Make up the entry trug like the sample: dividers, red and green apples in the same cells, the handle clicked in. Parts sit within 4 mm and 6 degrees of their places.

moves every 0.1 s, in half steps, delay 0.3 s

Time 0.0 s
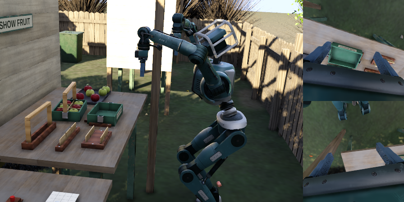C518 R544589785500600501498501400110e572556852 L495602691500600500497500400110e565570676

hold
R500496500 L500496500
R500488500e500488500 L500488500e500488500
R500478500e500476500 L500478500e500476500
R500468500e501464502 L500468500e501466497
R500458500e500460500 L500458500e500458500
R500448500e499456498 L500448500e500454504
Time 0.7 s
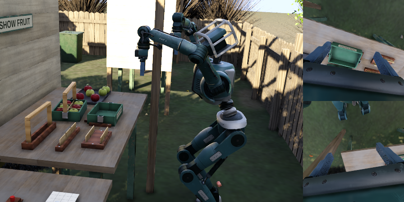C518 R544587785500600501498501400110e572555852 L495600691500600500497500400110e565569677

R500448500e500456496 L500446500e498454505
R500454500e499456498 L500454500e499456503
R500458500e500458500 L500458500e500458500
R500458500e500458500 L500458500e500458500
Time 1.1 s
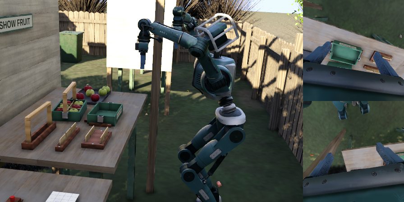C518 R544577785500600501498501400110e572546852 L495591691500600500497500400110e565561677

R500460500e500458500 L500460500e499460498
R500458500e500458500 L500460500e500460500
R500460500e500460500 L500462500e500460500
R500460500e500460500 L500458500e500460500
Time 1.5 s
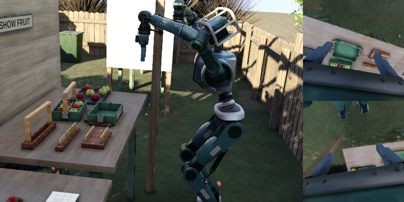C518 R544568785500600501498501400110e572537852 L495581691500600500497500400110e564552677

R500462500e500460500 L500460500e500460500
R500460500e500460500 L500460500e500460500
R500462500e498460501 L500462500e500460500
R500458500e500460500 L500460500e500458500
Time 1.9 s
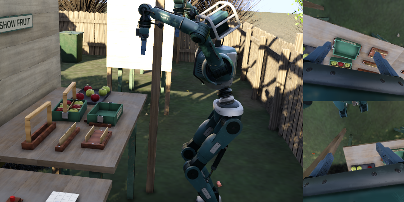C518 R544559785500600501498501400110e572529851 L495572691500600500497500400110e564543677

R500460500e500458500 L500460500e500460500
R500460500e500458500 L500460500e499460498
R500460500e500458500 L500460500e500458500
R500460500e500458500 L500460500e500458500
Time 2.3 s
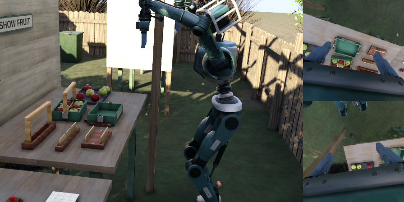C518 R544550785500600501498501400110e572520852 L495564691500600500497500400110e564534677

R500464500e499458503 L500462500e501460497
R500472500e500460504 L500472500e502462493
R500482500e499474503 L500484500e500476496
hold
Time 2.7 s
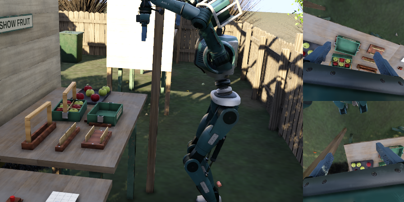C518 R544542785500600501498501400110e572511852 L495555691500600500497500400110e565526677

L500498500
hold
hold
L500498500
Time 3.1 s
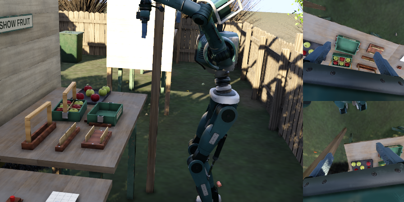C518 R544539785500600501498501400110e572506852 L495553691500600500498500400110e565520676

hold
B502502500
B504505500
B507509500
B509512500
B512515501
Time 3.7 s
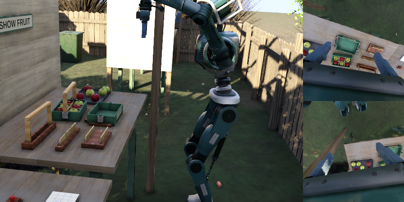C518 R544539785500600501498501400110e572506852 L495552691500600500497500400110e564520676

B514518501
B517521501
B519523500
B521526500
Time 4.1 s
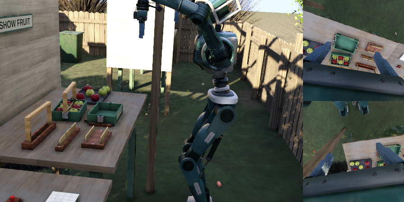C518 R541539780500600501498501400110e568506847 L491552686500600500498500400110e561520672

B523528501
B525531501
B526533501
B527534501
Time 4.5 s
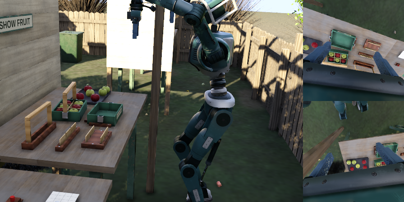C518 R532539771500600501498501400110e560506838 L483552677500600500498500400110e553520662

B529536501
B530538501
B531539501
B532539501
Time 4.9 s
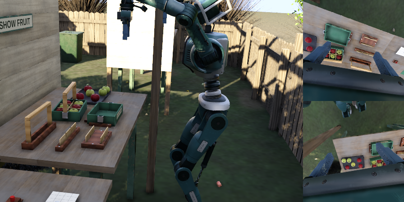C518 R521539757500600501499501400110e548506824 L472552663500600500498500400110e542520648

B532539501
B532540501
B532541501
B532541501
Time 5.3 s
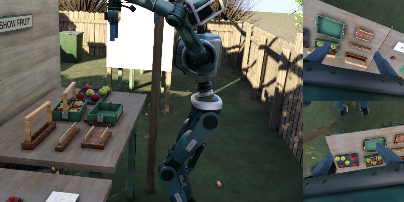C518 R508539741500600501499501400110e535506808 L458552646500600500498500400110e529520632

B532539501
B532539501
B531538501
B529537501
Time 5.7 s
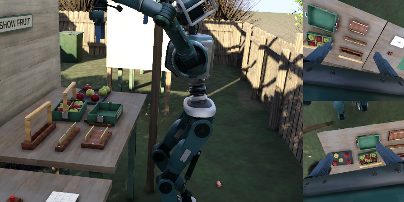C518 R494539723500600501499501400110e520506791 L445552629500600500499500400110e515520615

B528535501
B526533501
B525531500
B524530500
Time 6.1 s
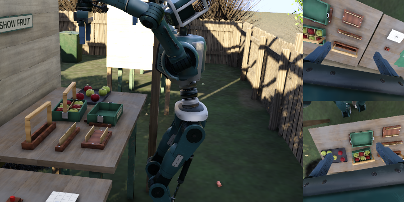C518 R482539709500600501499501400110e507506774 L433552615500600500499500400110e502520599

B522527501
B520524501
B517522501
B515519500
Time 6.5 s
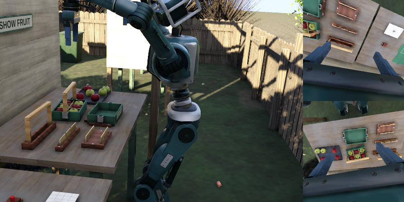C518 R469539694500600501500501400110e496506761 L421552599500600500499500400110e491520585

B513516500
B511513500
B508510501
B505507500
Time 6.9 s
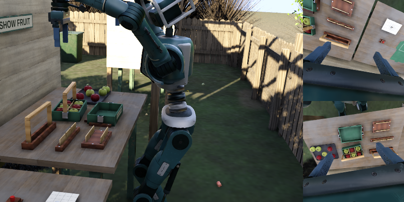C518 R461539684500600501500501400110e488506751 L413552589500600500499500400110e484520576

hold
hold
hold
hold
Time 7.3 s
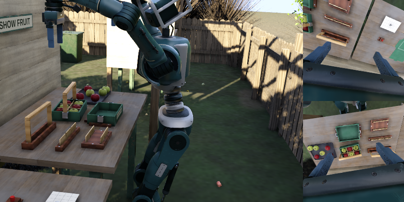C518 R458539679500600501500501400110e484506747 L409552585500600500499500400110e480520571

hold
hold
L501500497
L505500492
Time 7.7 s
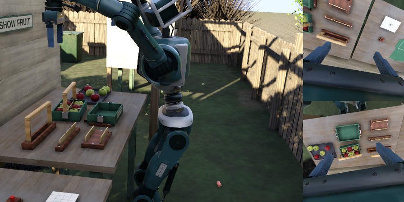C518 R458539680500600501500501400110e484506747 L410552585500600500499500400110e480520571

L513502478498504501500
L520504462496506501500
L529508448496508501500e534504472
L538514438496510500500e544508464
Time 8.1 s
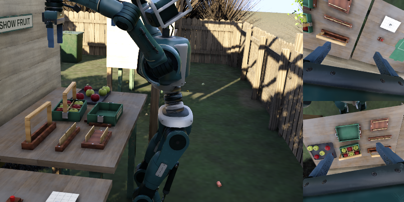C518 R458539680500600501500501400110e484506747 L410552584500600500499500400110e480521571

L548520430494514500500e552514456
L553530428496518500500e558524450
L557540426497524499500e561534448
L561552431497528497500e562544446
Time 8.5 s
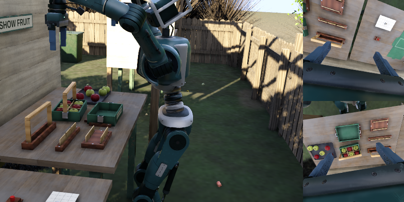C518 R458539680500600501500501400110e484506747 L416554574499600497493497400110e487522564

L562566439497534497500e564558443
L560578455499540498500e560568444
L552588473502548499500e553580449
L541596495504556500500e543592455
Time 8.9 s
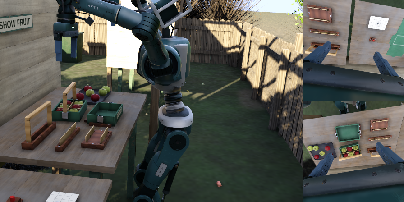C518 R458539679500600501500501400110e484506747 L428562558499600494477494403110e500529553

L526598511505558502500e526602462
L512602521506554504500e512608470
L495606521510546503500e496610478
L479610519513534501500e476610488
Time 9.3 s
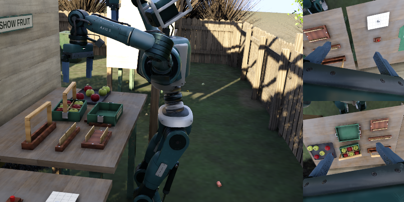C518 R458539679500600501500501400110e484506747 L439580552497600496445495417110e512546542

L468614523514526497500e464610497
L462614534511524496500e452602508
L451602551509528496500e440590517
L451596566507532495500e432578524
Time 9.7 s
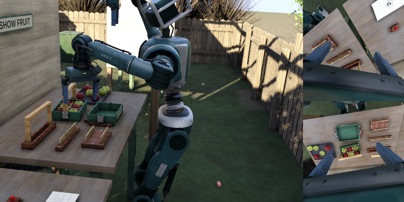C518 R458539679500600501500501400110e484506747 L438603556494600504420498440110e511570537

L446580577501534497500e426564531
L448568582498536501500e427556537
L452556585496536501500e428546541
L454544587494536502500e431532542
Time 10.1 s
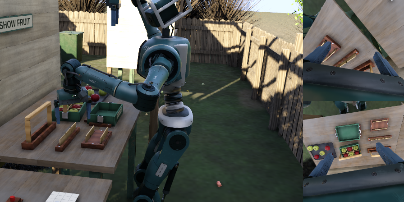C518 R458539679500600501500501400110e484506747 L429625566500599513410505458110e499590540

L458532581493534503500e434520541
L464522574491532504500e442514538
L470516565491528505500e450510537
L474510555493524505500e459504531
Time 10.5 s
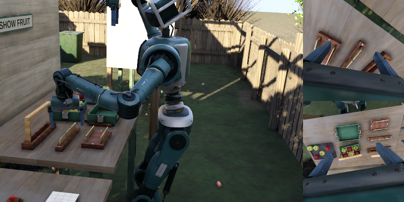C518 R458539679500600501500501400110e484506747 L420637582503599510402505480110e483600549

L480508542493520505500e467500526
L486504529494514502500e475498518
L490502519496508501500
L497500508
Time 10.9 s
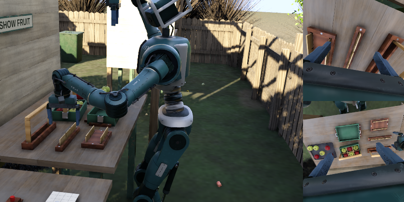C518 R458539679500600501500501400110e484506747 L412642598501600503400501504110e472602557

hold
hold
L500500500
L500500500500500500460
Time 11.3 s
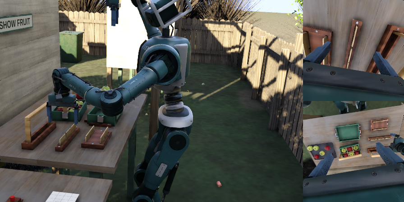C518 R458539680500600501500501400110e484506747 L409642603500600500401500511110e469602559

L499512498500500500460
L499530496500500500460
L500548494500500500460
L500560494503498501460
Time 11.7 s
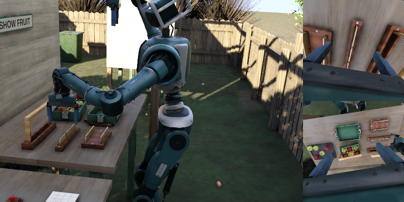C518 R458539679500600501500501400110e484506747 L409642603500600500401500511109e469602559

L500566496500498500460
L499562498500500500460
L500552500500500500466
L500538500
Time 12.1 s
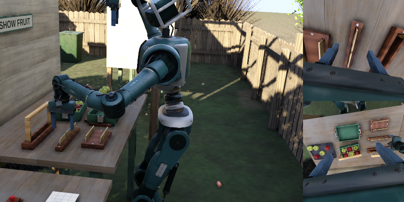C518 R458539679500600501500501400110e484506747 L409649602500600500401500511074e471605559

L500522500
hold
hold
hold
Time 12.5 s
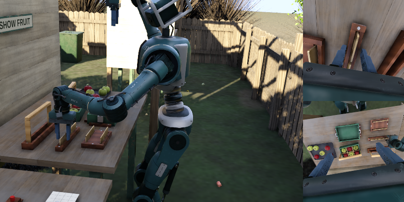C518 R458539679500600501500501400110e484506747 L409662601500600500401500510033e472608560

L500500500500500500474
hold
hold
hold
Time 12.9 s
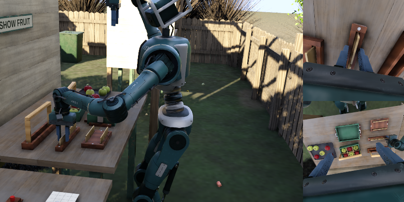C518 R458539679500600501500501400110e484506747 L409664601500600500401500510026e472609561

hold
hold
hold
hold
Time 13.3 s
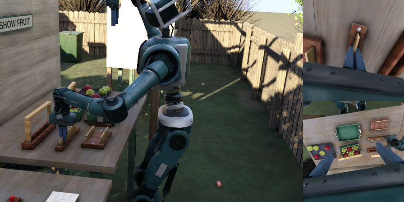C518 R458539679500600501500501400110e484506747 L409664601500600500401500510004e472609561

R495514515500500500462 L500480500
R488530530 L501460502
R480544548500502500500 L505440513
R476554561e497524559 L512436530
R473562568500502500500e498530567 L525452559
R471566574500504500500e497536570 L538476586500502500500
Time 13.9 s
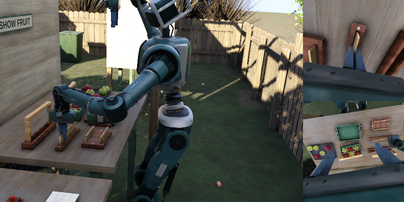C518 R457542682500600501500501400099e483507750 L409659601500600500401500510003e472607560

R470568576e498542567 L544490601
R472570576500502500500e501544564 L542492602
R472570576500502500500e502546561 L542492602e463502542
R470570576500504500500e504548559 L544492603e456486541
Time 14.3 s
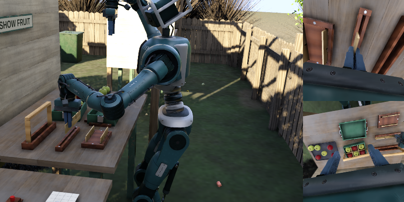C518 R451554696500600501498501400072e483513764 L414650613500600500401500511003e468607563

R472568576e507550555 L544492601e455482545
R472568576500502500500e508552553 L544490601e453482555
R472568576500502500500e510552548 L544490601e454486563
R472570576500504500500e510552543 L544492601e454482569
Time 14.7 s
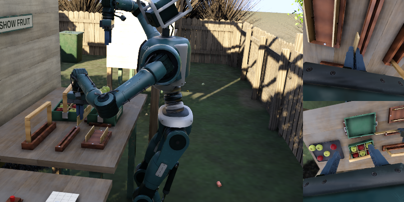C518 R445569713500600500496500400072e483523777 L423648635500600500401500511003e461608571

R471570574e512552541 L544492601e459484576
R470568576e514550535 L543490599e461476582
R472568576502502499500 L541492594e469484581
R472568576500504500500e512556532 L535496583e480496576
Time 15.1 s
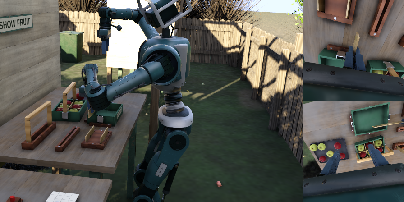C518 R438584729500600500494500400072e485535788 L433646656500600500401500511003e451604585

R471568574501504502500e512562530 L524514557
R470568576e512556525 L512528532
R470568576502502499500e510550520 L506522510
R471568574500504500500e508542514
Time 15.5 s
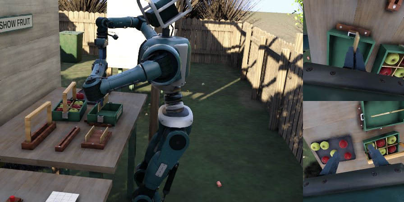C518 R432598745500600500492500400072e488546795 L441645676500600500401500511003e444601602

R473564568e509534512 L500502500
R477558563501502502500
R481544550
R485532538502502499500e499520503
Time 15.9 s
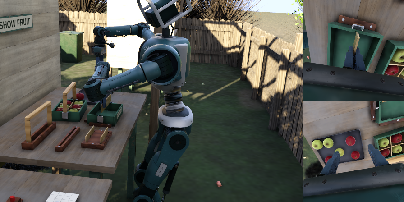C518 R426611759501600500491500400072e490557800 L443649680500600500401500511003e445604606

R492518523e499518503
Re501508502
hold
hold
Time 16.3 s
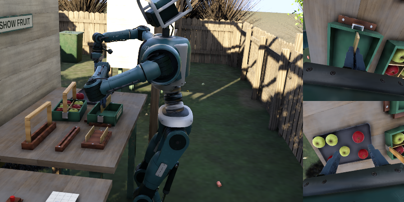C518 R421623772500600500489500401072e491562801 L443649680500600500401500511003e445604606

hold
L501504502
L501508502
L501510502
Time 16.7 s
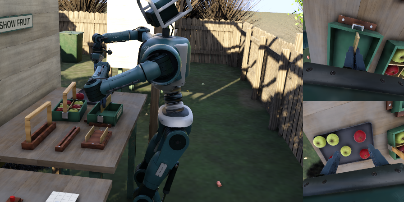C518 R421624773500600500489500401072e491563801 L443649680500600500401500511003e445603606

L499512503
L500512500
L500512500
L500512500
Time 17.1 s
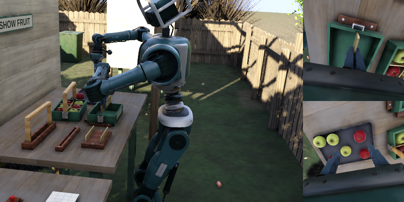C518 R421624773500600500489500401072e491563801 L443650680500600500401500511003e445604606

L500512500
L500512500
L500512500
L500512500
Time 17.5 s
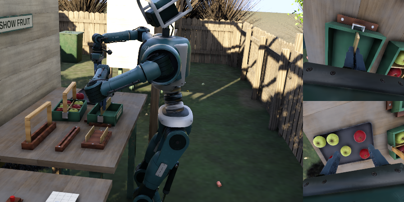C518 R421624773500600500489500401072e491563801 L443653681500600501401500511003e446605606

L500512500
L500510500
L500510500
L500512500
